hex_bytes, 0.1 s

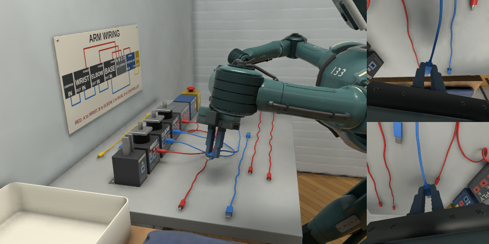R 180 383 1253, -6 94 34, -98 1 -20, 14. L 68 383 815, -20 94 -28, 81 -1 -59, 14. Base. Camera 483, -1 34 94, 100 3 0

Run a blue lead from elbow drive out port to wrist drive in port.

81E9037ED7B680A765FFF79E7718198378098E4FFF800800800
